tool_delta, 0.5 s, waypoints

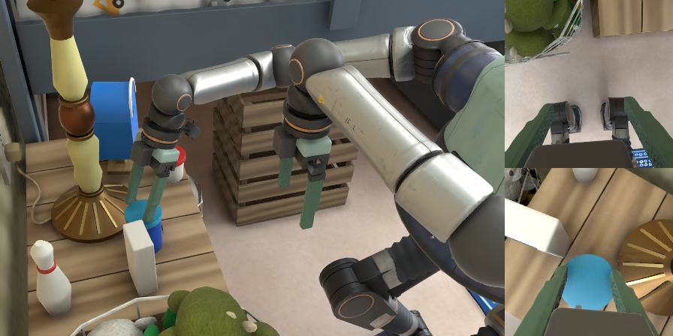R -168 692 685, -27 93 -25, -69 0 73, 48. L 98 540 563, 0 100 0, -32 0 95, 80. Camera 805, 4 65 76, 100 -6 0

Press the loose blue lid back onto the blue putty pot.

R496499507500500501496 L500500500
